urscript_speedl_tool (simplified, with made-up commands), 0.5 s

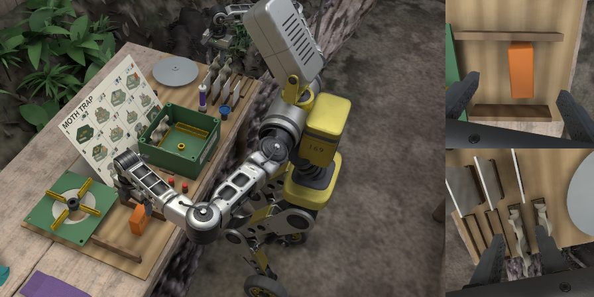R 9 1111 1433, -2 100 0, -92 -1 39, 38. L -236 1144 737, 0 100 1, 82 1 -58, 96. Base. Camera 1289, 2 76 65, 100 -3 0

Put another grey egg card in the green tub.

right: speedl(in_tool([-0.118, -0.021, 0.093, 0.03, -0.01, 0.00]), a=5)
right: rq_move(168)
left: speedl(in_tool([0.000, 0.000, 0.000, 0.00, 0.00, 0.00]), a=5)
left: rq_move(33)
set_base([0.000, 0.000, 0.000])
